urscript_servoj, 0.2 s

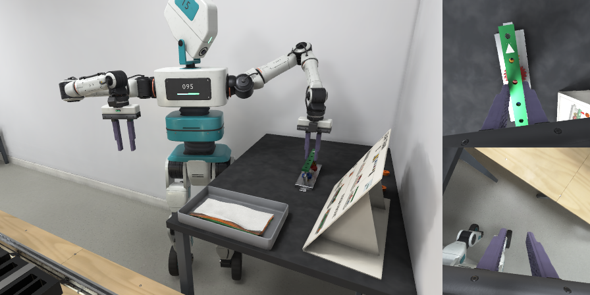R joints 94 51 -80 120 99 -100 67, 382 -204 183, 0 -1 -100, 4 -100 1, 40. L joints 35 124 -62 119 -74 59 -23, 227 534 92, 0 0 -100, 36 93 0, 26. Torso joints 392. Base. Camera 1315 287 538, -93 -12 -35, -11 99 -3
servoj([1.6451, 0.8955, -1.3993, 2.0862, 1.7203, -1.7519, 1.1686]) # right
rq_move(176) # right
servoj([0.6047, 2.1590, -1.0844, 2.0814, -1.2936, 1.0249, -0.3943]) # left
rq_move(204) # left
set_torso([0.392])
set_base([0.000, 0.000, 0.0000])

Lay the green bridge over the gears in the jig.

servoj([0.5998, 2.1535, -1.0949, 2.0816, -1.3037, 1.0106, -0.3902]) # left
rq_move(255) # left
set_base([0.000, 0.000, -0.0001])
